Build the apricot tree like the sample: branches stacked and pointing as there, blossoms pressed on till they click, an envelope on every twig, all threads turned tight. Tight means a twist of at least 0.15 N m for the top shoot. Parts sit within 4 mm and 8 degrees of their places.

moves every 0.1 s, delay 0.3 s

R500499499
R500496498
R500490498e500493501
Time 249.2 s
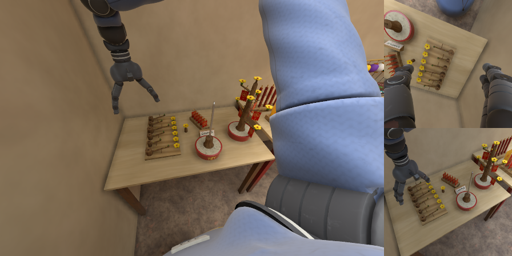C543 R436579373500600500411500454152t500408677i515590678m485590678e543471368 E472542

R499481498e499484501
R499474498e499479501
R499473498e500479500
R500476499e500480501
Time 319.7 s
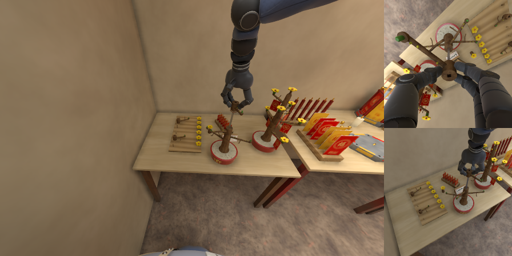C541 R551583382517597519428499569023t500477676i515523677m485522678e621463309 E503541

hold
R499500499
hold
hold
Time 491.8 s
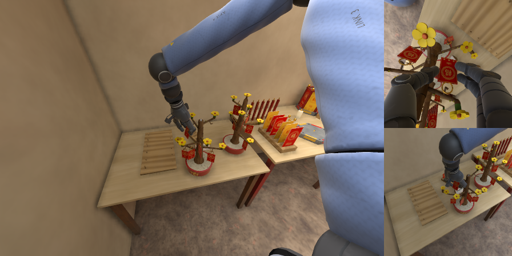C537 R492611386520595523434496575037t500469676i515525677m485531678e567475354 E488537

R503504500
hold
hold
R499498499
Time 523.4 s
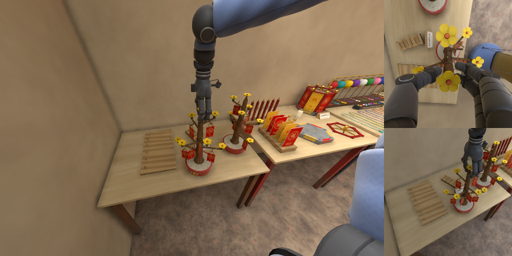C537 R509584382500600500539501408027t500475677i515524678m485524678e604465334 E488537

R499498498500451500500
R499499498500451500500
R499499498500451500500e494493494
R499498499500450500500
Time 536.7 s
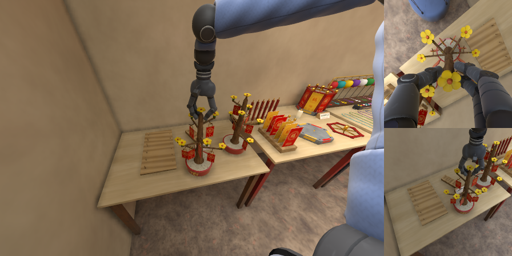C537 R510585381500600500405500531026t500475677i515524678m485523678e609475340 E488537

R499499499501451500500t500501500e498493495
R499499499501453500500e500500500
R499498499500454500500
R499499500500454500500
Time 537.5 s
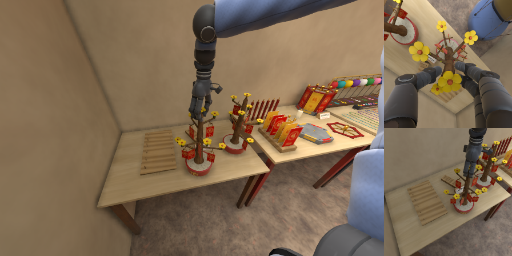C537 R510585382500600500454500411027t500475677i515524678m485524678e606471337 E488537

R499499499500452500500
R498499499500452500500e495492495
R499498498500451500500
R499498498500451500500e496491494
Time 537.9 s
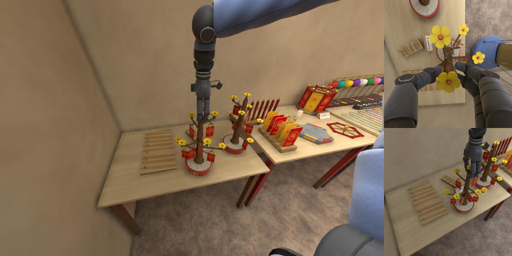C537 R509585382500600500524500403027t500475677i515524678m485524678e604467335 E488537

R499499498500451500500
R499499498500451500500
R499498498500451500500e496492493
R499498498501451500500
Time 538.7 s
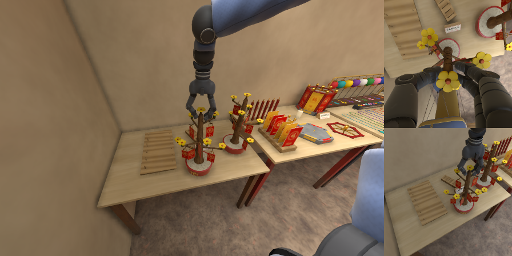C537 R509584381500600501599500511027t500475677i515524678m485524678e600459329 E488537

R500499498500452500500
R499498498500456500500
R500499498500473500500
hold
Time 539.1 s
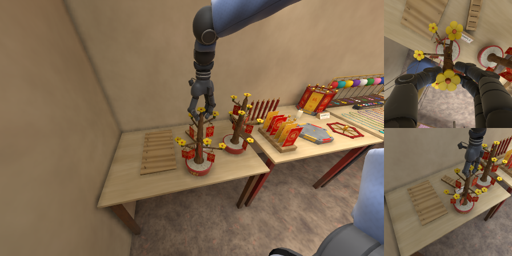C537 R509585381500600500568500573027t500475677i515524678m485524678e597455326 E488537

hold
hold
R499499499t500505500i500495500m500494500
Re503507506
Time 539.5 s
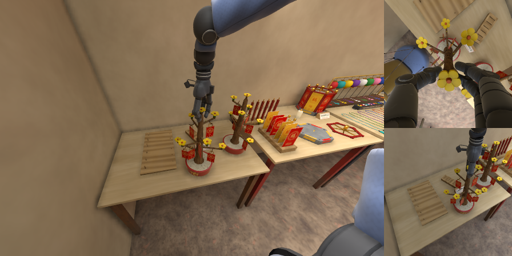C537 R510585381500600500549500587027t500475677i515524678m485524678e597454325 E488537

Rt500505500i500495500m500494500
R499500499500503500500t500499500i500495500m500494500
R499499499500520500500t500499500i500495500m500494500
R498499499500538500500i500499500m500494500
R499499499500547500500t500502499i500499499m500499499e506511510
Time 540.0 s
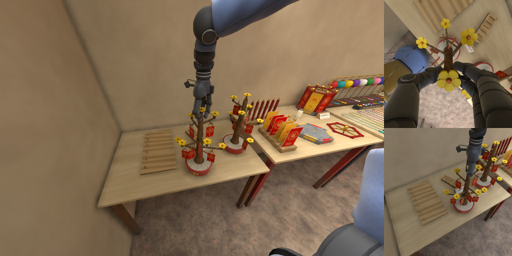C537 R509585381500600500549500587018t500478677i515520678m485518678e597455326 E488537

R499499499500548500500t500506498i500497498m500497498
R498499499500549500500t500510497i500494498m500494497
R498499500500549500500t500512496i500493498m500493497e505511509
R499499500500549500500
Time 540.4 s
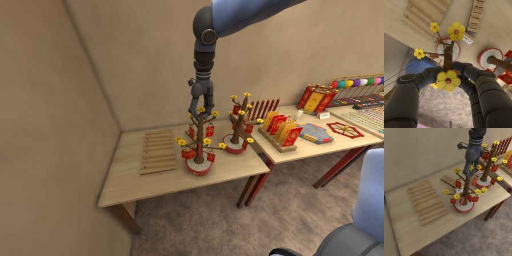C537 R509585381500600500587500549017t500477677i515517678m485515678e600459329 E488537

R499499500500549499500
R500499500500548499500e504510507
R500499500500549500500
R500499500501550500500e506510507
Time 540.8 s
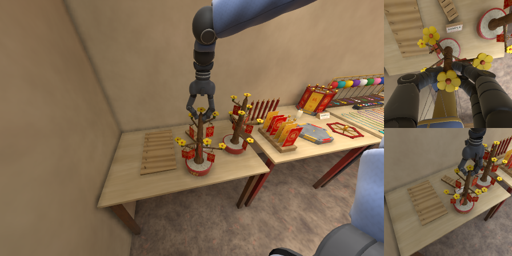C537 R509585381500600500599500488014t500479677i515517678m485514678e602463332 E488537

R501499500500549500500
R501499500500549500500e504509507
R501499500500549500500
R501499500500549499500e504509506
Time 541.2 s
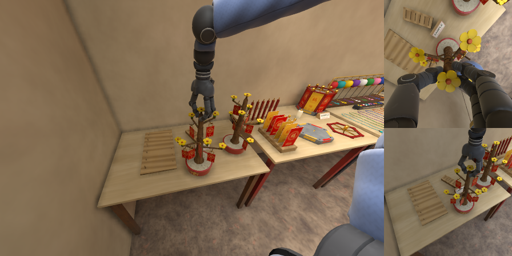C537 R509585382500600501560501420014t500479677i515517678m485514678e605467335 E488537

R501499500500548499500
R501499499500548500500e505510506
R501499498500550500500
R502499498500549500500e505509505
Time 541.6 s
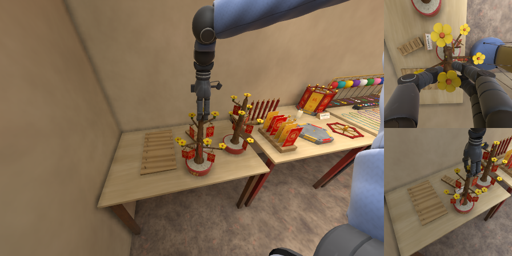C537 R509585382500600500493500400014t500479676i515517678m485515678e606471338 E488537

R502499498500549499500
R501499497500549499500e504508505
R501499497500549500500
R501499497500549500500e504509505
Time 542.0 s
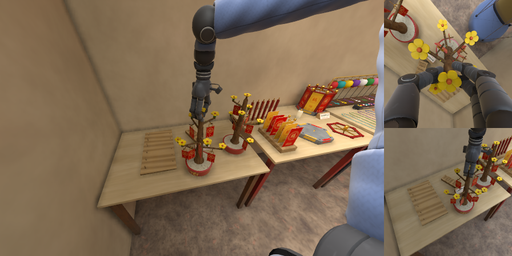C537 R510585382500600500429500430014t500480676i515518678m485515678e608474340 E488537

R501499497500548500500
R500499497500549499500t500508497i500491497m500491497e502507505
R500499497500549499500
R500499497500549499500e502507505
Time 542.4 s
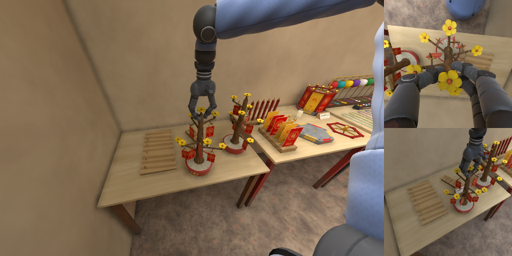C537 R510585382499600500400500494014t500480676i515518678m485515678e610478341 E488537

R500499497500540500500
R500499497500522500500
R500499498
hold
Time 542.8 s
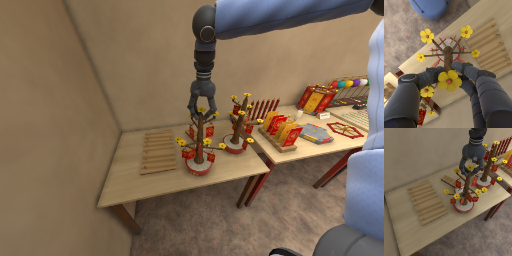C537 R510585381500600501420500560014t500480676i515518678m485515678e611480343 E488537

hold
R499498498t500504498i500495498m500495498e498495497
R499497498t500501500i500499500m500499500e496491495
Rt500499500i500501500m500501500e498494496
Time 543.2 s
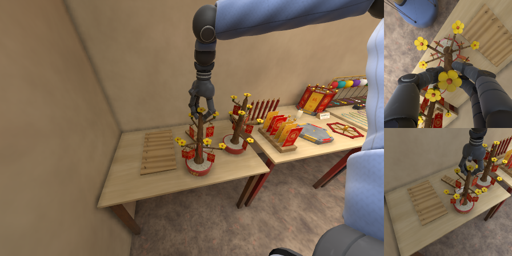C537 R510585381500600501428499569014t500480676i515518678m485515678e611481343 E488537

R499497498500496500500t500498500i500503500m500503500e498495497
R499498498500480500500t500496500i500504500m500504500e497491494
R499498499500463500500t500495500i500505500m500507500
R499498499500454500500t500498500m500508500e497492495
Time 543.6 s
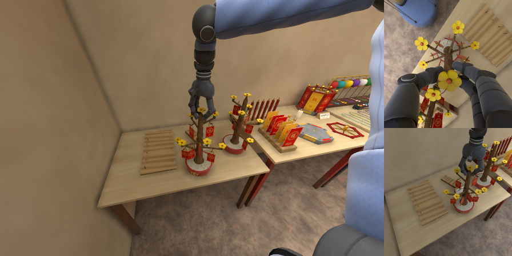C537 R510585381500600501427500568017t500479677i515519679m485517679e610477341 E488537

R499499500500452500500i500502500m500505500
R499499500500452500500m500501500e497493496
R499499499500453500500
R499498499501455500500e500501500
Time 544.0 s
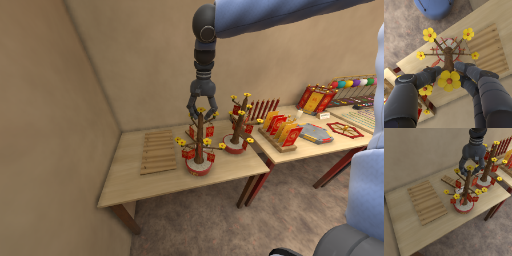C537 R510585381500600500402500522027t500475677i515524679m485524678e608473339 E488537

R499499499501454500500
R499499499500453500500
R498498499500451499500e495493496
R498498499500451499500
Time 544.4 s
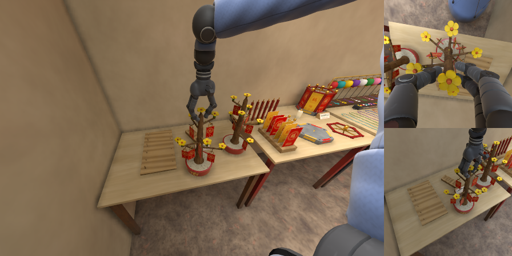C537 R510585382500600501411500455027t500475677i515524679m485524678e607472338 E488537

R498499499500451500500e496492495
R499499499500451500500
R499499498501451500500
R498499498500451500500e497493495
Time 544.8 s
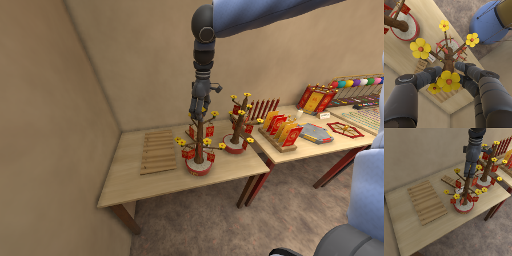C537 R509584382500600500462500407027t500475677i515524679m485524678e605468336 E488537

R499498498500451500500
R498498498500452500500e496491494
R499498498500451500500
R499498499500451500500e496492494
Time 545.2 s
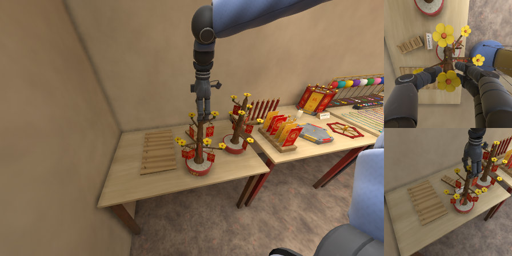C537 R509585382500600500533500405027t500475677i515524679m485524678e603465334 E488537

R499499499500451500500
R499499498500451500500e495492494
R499499498500451500500
R499498498500452500500e496492493
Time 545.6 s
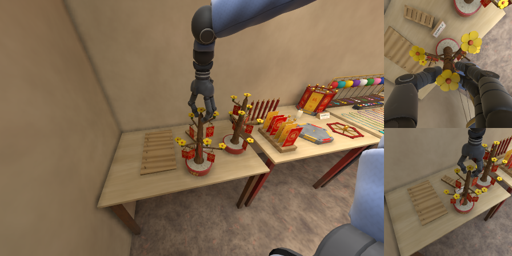C537 R509585382500600500587500450027t500475677i515524679m485524678e600461331 E488537

R500498498500451500500
R500498498500451500500e495491492
R500499498500451500500
R499499498500452500500e494491493
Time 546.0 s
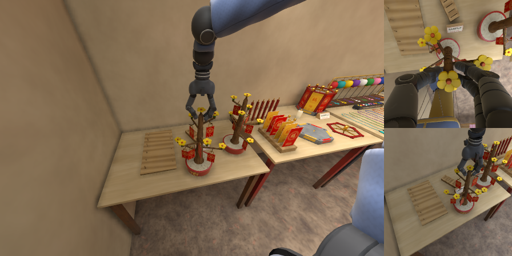C537 R509585381500600500598500520027t500475677i515524679m485524678e598457327 E488537

R499499498500456500500
R500498499500473500500
hold
hold
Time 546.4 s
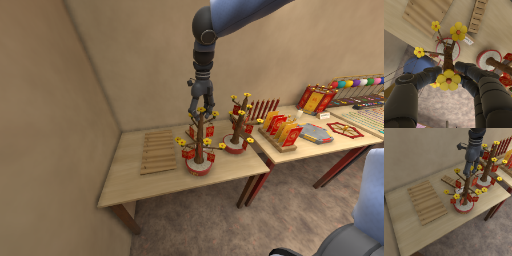C537 R509585381500600500561500579027t500475677i515524679m485524678e594452324 E488537

hold
Rt500505500i500494500m500494500
R498500498e506508507
Rt500505500i500494500m500494500
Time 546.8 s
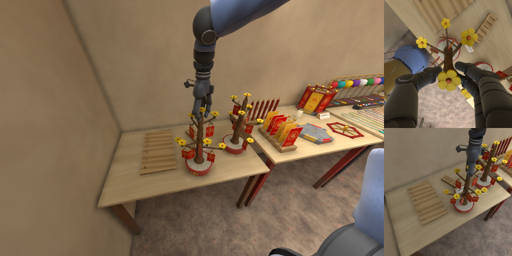C537 R509585381500600500548500588027t500475677i515524679m485524678e594452324 E488537

R500500499500503500500t500505500i500494500m500494500e507509507
R499499499500520500500t500500499i500499500m500494500e515519515
R499499499500538500500t500502499i500498499m500498499
R499500500500547500500t500505498i500494498m500496498
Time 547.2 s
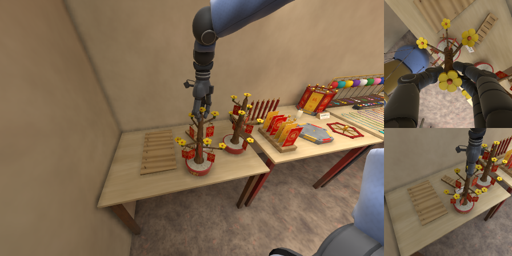C537 R509585381500600500549500587017t500479677i515519679m485518679e596454325 E488537

R498499499500549500500t500510497i500492497m500495497
R498499499500549500500t500512496i500492497m500493497e506511509
R499499500500549500500i500492497
R499498500500549500500m500494498
